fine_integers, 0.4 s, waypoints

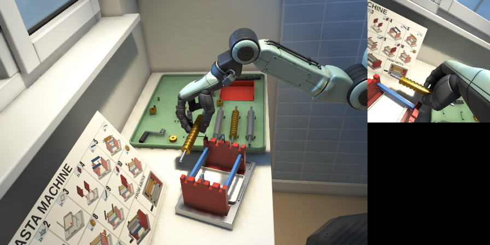R 421 514 158, -10 16 -98, 82 57 1, 19, tips 19 37 149, 30 75 150, 8 75 149, -14 52 68. Base. Camera -211 913 720, 70 -40 -59, -56 -82 -11
42073,51361,15815,-13851,-26331,-1374,1875,1909,3694,14852,3018,7479,15031,765,7479,14925,-1416,5194,6778,0,0,0

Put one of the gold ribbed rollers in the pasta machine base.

36028,54472,15138,-14212,-25356,-1811,414,2160,6107,14057,2871,6221,14610,753,6417,14479,-1420,5202,6781,0,0,0
